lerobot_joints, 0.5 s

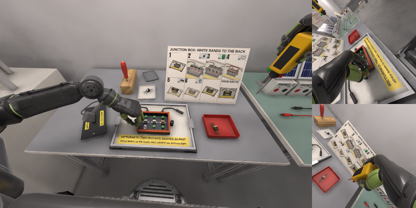R joints 119 69 -78 90 99 -93 5, 455 -378 331, 0 0 -100, 94 34 0, 36, tips 17 21 124, 21 71 126, 4 72 125, -13 67 121, -28 67 109. L joints 78 59 -81 123 103 -57 -32, 355 116 56, 1 -5 -100, -2 100 -5, 4, tips 15 -37 124, 24 -57 125, 6 -54 125, -10 -43 56, -22 -42 51. Torso joints 393. Base. Head 4 48. Camera 100 5 480, 66 4 -75, 7 -100 0
{"right_j1.pos": 119.5, "right_j2.pos": 69.4, "right_j3.pos": -77.9, "right_j4.pos": 90.0, "right_j5.pos": 99.0, "right_j6.pos": -92.5, "right_j7.pos": 5.1, "right_grip.pos": 37, "right_thumb_x.pos": 16.6, "right_thumb_y.pos": 20.7, "right_thumb_z.pos": 124.3, "right_index_x.pos": 21.4, "right_index_y.pos": 71.5, "right_index_z.pos": 125.7, "right_middle_x.pos": 4.2, "right_middle_y.pos": 71.7, "right_middle_z.pos": 125.3, "right_ring_x.pos": -12.5, "right_ring_y.pos": 66.9, "right_ring_z.pos": 121.4, "right_little_x.pos": -27.7, "right_little_y.pos": 67.3, "right_little_z.pos": 109.4, "left_j1.pos": 77.9, "left_j2.pos": 59.3, "left_j3.pos": -80.7, "left_j4.pos": 122.9, "left_j5.pos": 103.5, "left_j6.pos": -57.0, "left_j7.pos": -31.5, "left_grip.pos": 4, "left_thumb_x.pos": 15.2, "left_thumb_y.pos": -37.0, "left_thumb_z.pos": 124.0, "left_index_x.pos": 23.6, "left_index_y.pos": -56.6, "left_index_z.pos": 125.2, "left_middle_x.pos": 5.7, "left_middle_y.pos": -54.5, "left_middle_z.pos": 124.9, "left_ring_x.pos": -10.0, "left_ring_y.pos": -42.8, "left_ring_z.pos": 55.7, "left_little_x.pos": -21.8, "left_little_y.pos": -41.7, "left_little_z.pos": 50.6, "t1.pos": 393.0, "forward.pos": 0.0, "left.pos": 0.0, "turn_left.pos": 0.0, "pan.pos": 3.7, "tilt.pos": 48.3}

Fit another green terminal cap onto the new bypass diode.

{"right_j1.pos": 119.6, "right_j2.pos": 69.4, "right_j3.pos": -77.8, "right_j4.pos": 90.1, "right_j5.pos": 99.1, "right_j6.pos": -92.7, "right_j7.pos": 5.2, "right_grip.pos": 22, "right_thumb_x.pos": 18.1, "right_thumb_y.pos": 54.6, "right_thumb_z.pos": 112.4, "right_index_x.pos": 20.8, "right_index_y.pos": 52.0, "right_index_z.pos": 120.2, "right_middle_x.pos": 4.6, "right_middle_y.pos": 59.7, "right_middle_z.pos": 121.3, "right_ring_x.pos": -11.7, "right_ring_y.pos": 61.8, "right_ring_z.pos": 120.4, "right_little_x.pos": -27.6, "right_little_y.pos": 67.2, "right_little_z.pos": 109.4, "left_j1.pos": 76.7, "left_j2.pos": 52.7, "left_j3.pos": -82.7, "left_j4.pos": 121.5, "left_j5.pos": 97.5, "left_j6.pos": -53.4, "left_j7.pos": -26.3, "left_grip.pos": 0, "left_thumb_x.pos": 15.3, "left_thumb_y.pos": -51.1, "left_thumb_z.pos": 119.0, "left_index_x.pos": 22.1, "left_index_y.pos": -47.3, "left_index_z.pos": 122.5, "left_middle_x.pos": 5.7, "left_middle_y.pos": -48.7, "left_middle_z.pos": 122.2, "left_ring_x.pos": -10.0, "left_ring_y.pos": -43.4, "left_ring_z.pos": 55.4, "left_little_x.pos": -21.5, "left_little_y.pos": -41.7, "left_little_z.pos": 50.5, "t1.pos": 393.1, "forward.pos": 0.1, "left.pos": 0.2, "turn_left.pos": 0.0, "pan.pos": 3.9, "tilt.pos": 48.3}
